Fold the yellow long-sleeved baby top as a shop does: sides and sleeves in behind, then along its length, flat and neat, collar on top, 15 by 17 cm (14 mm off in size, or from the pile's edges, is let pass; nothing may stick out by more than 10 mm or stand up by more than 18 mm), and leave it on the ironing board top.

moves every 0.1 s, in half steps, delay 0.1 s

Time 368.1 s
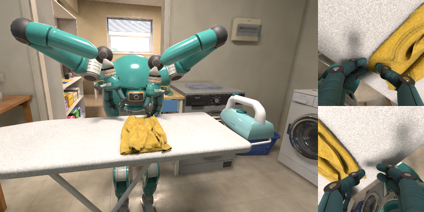C516 R452559441521598500418518554024t500479645i512519646m488520646e368482434 L490568449494600495441492419017t500517646i512483646m488483646e561480464

L499504496t500495500i500504500m500504500
L499504496t500495500i500504501m500504501
Lt500494500i500504501m500504501
L497504497t500494499i500504500m500505500
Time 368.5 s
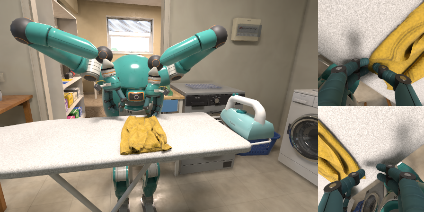C516 R452559441521598500418518554024t500479645i512519646m488520646e368482434 L489569448493600494441492419006t500512646i512489646m488488647e560480464

Lt500494499i500505500m500506499
L499504496t500494499i500505500m500506499
L499504498t500495500i500504500m500505500
Lt500500499i500505500m500506500
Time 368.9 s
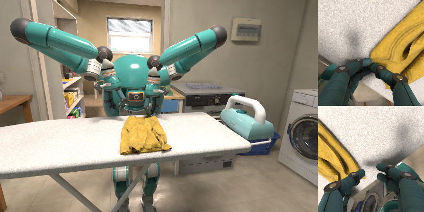C516 R452559440521598500418518554024t500479645i512519646m488520646e368482434 L489569448493600494441491419000t500507646i512493647m488493647e560480464

L499506498t500500499i500506500m500507499
Lt500497499i500504500m500504499
Lt500486494i500507496m500509495
Lt500476488i500514492m500516491
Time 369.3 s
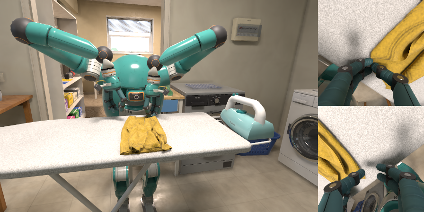C516 R452559441521598500418518554024t500479645i512519646m488520646e368482434 L489569448493600494441491419000t500509646i512496647m488496648e560480464

Lt500470481i500520487m500522487
Lt500472482i500520488
hold
hold
R508502503499500503500 L503502501501500504500
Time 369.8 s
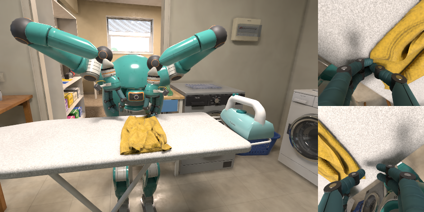C516 R452559441521598500418518554024t500479645i512519646m488520646e368482434 L489569447493600494441491419000t500505645i512496646m488497646e560480463

R516502507 L503502503500500506500
R523502508499502503500 L505500502500500511500
R523502508497502503500 L503498501501500513500
R524504508498500505500 L502498499501500513500
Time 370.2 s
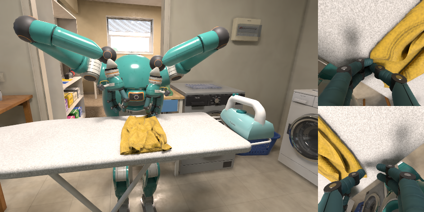C516 R456560442520598499418517555024t500479645i512520646m488520646e373480433 L489569447487599494442488419000t500505645i512496646m488497646e563481465

R525506510 L503498501499500513500
R523508510499500503500 L503496501499500515500m500520489
R521506509499500503500 L502496499499500515500
R520506507499500503500 L502496499500502511500
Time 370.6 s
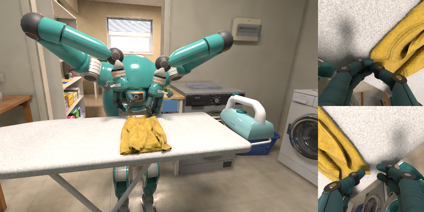C516 R461561444517599498417515554024t500479645i512520646m488520646e382478430 L489568447477597494444481419000t500505645i512496646m488497646e570484468

R517508506499500503500 L502498499499502509500
R512510504499500503500
R510510503499500503500 L500500500
R505510502497500503500
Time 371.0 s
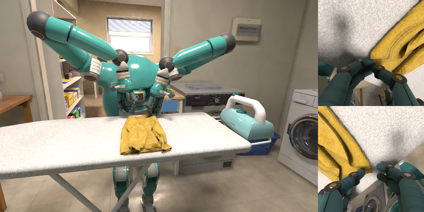C516 R464563445515599497417514554024t500479645i512520646m488520646e388477429 L489568447472596493444478420000t500505645i512496646m488497646e574487471

R503510501
R502512499499500503500e517494500
R502514499500500504500e519496499
R502512499
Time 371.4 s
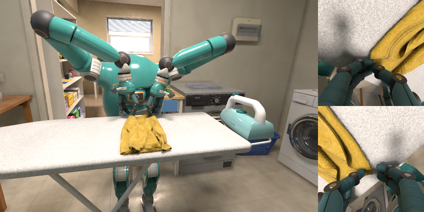C516 R465565445512599496417513554024t500479645i512520646m488520646e392476428 L489567447472596493444478420000t500505645i512496646m488497646e573486471

R501512502
R500510500
R500508500
R500504500
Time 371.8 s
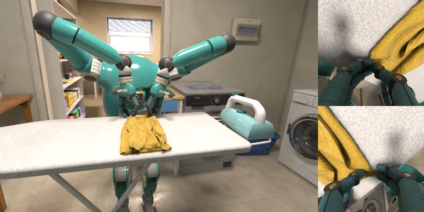C516 R465568445511599496417512554024t500479645i512519646m488520646e395477427 L489567447472596493444478420000t500505645i512496646m488497646e573487471

R500504500
Ri500501501
hold
Rt500503501i500498501m500497501
R502504499t500504501i500497501m500496501
R503504497t500505500i500496500m500496500
Rt500506500i500496500m500495500
R503504497t500506500i500496501m500495500
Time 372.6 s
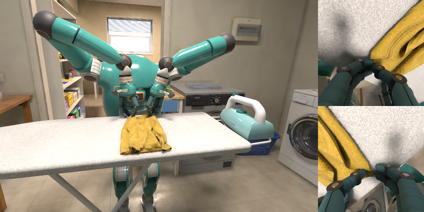C516 R465568445511599496417512554017t500482646i512517646m488517647e395477427 L489568447472596493444478420000t500505645i512496646m488497646e573487471

R504504499t500505500i500496501m500495500
R504504499t500506499i500496500m500495500
Rt500506499i500495500m500495500
R501504497t500506500i500496500m500495500
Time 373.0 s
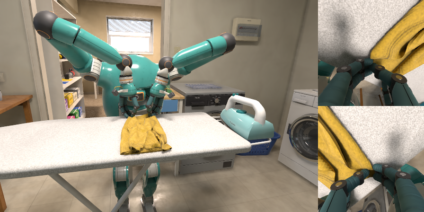C516 R466568445511599495417512554006t500488646i512512646m488511647e395477427 L489568447472596493444478420000t500505645i512496646m488497646e573487471

R502504499t500505500i500496500m500495500
R502506499t500505500i500496500m500495500
R500506500t500501500i500495500m500494500
R500506500i500495500m500494500
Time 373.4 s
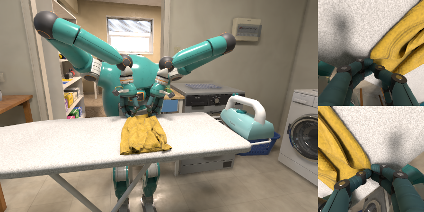C516 R467568444512599495417513554000t500493646i512508647m488506647e396477427 L489568447472596493444478420000t500505645i512496646m488497646e573487471

Ri500494499m500495499
Ri500494499
Rt500511495i500492496m500491496
Rt500521489i500485492m500484492
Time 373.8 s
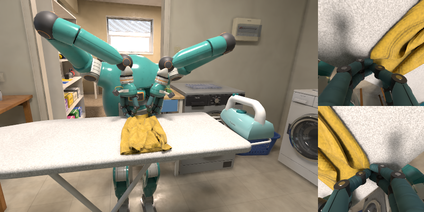C516 R467568444512599495417512554000t500492646i512505647m488501647e396477427 L489568447472596493444478420000t500505645i512496646m488497646e573487471

Rt500529482i500478487m500479487
R498506501t500527483i500478488m500483489
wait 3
R498500501501502497500 L500498500500498500500
R499496498502504495500 L499496498502496499500
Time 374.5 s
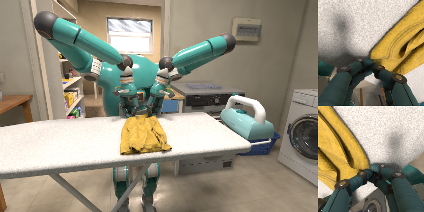C516 R467568444512599495417512554000t500495645i512506647m488495644e396477427 L489568447472596493444478420000t500505645i512496646m488497646e573487471

R499492496502506493500 L499492496502494499500e494488502
R500488496502508493500 L499492496501494497500
R500484496502508493500 L500490496499494498500
R502484493503510492500 L500490494500492500500
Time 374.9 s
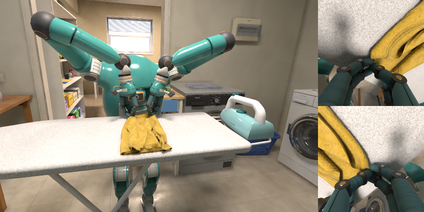C516 R467566444516599496420515558000t500495645i512506647m488496644e392477427 L489566447473596493447479418000t500505645i512496646m488497646e572485471

R502482493503512492500 L501488491503490501500
R503480490504512494500 L501486491503490501500
R502480489504514494500 L500484489502488499500
R501480487504514494500 L501484487502486499500
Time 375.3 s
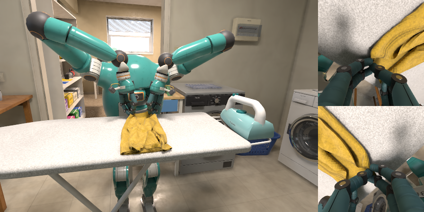C516 R467562442521598497425518564000t500495645i512506647m488496644e388477429 L489564445473596492453480414000t500504645i512496646m488498646e572484472

R502480482504516494500 L500482483503486501500
R503480480504516494500 L501480480503486501500
R503480480505516496500 L503480480503486501500
R503482480507516495500 L503482480503484501500
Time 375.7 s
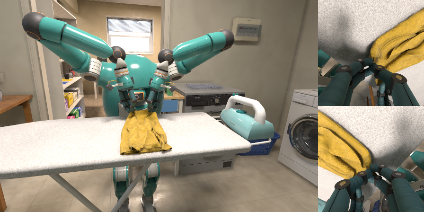C516 R468558438525597497434519573000t500495645i512506647m488496644e383478430 L489560442474596491462481409000t500504645i512496646m488498646e572482472

R503482480507516495500e486514497 L503482480505484502500
R502482478506516498500e487514494 L502480478505486502500
R502484478506516498500 L500480478503486501500
R503486480506516498500 L501482480503486501500
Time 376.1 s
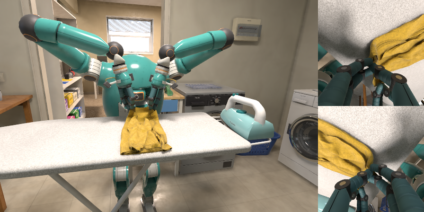C516 R468554434527596499444517581000t500496645i512506647m488496644e380480429 L490556437474596491473484405000t500504645i512496646m488498646e572481473

R502488482504514499500 L502484482503488501500t500474484
R502490484504510500500 L502488484503490501500
R503494490502506499500 L501492491
R501498497500502500500
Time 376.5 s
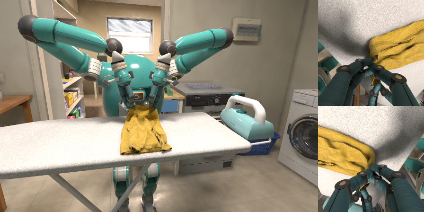C516 R469551430528596500453514587000t500496645i512506647m488496644e379480430 L490552433474596490482485403000t500504645i512495646m488499646e571481473

L500500500
hold
hold
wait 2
R500494496502504499500 L500494496502496499500
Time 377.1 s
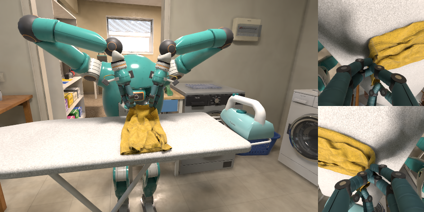C516 R469551430528596499453514587000t500496645i512506647m488496644e379480430 L490552433474596490482485403000t500504645i512495646m488499646e571481473

R501488491502506499500 L501488491503492501500
R502484489503508501500 L502482489503492501500
R504482488503508501500 L501482487503492501500
R503480486503510501500 L502480484503490501500
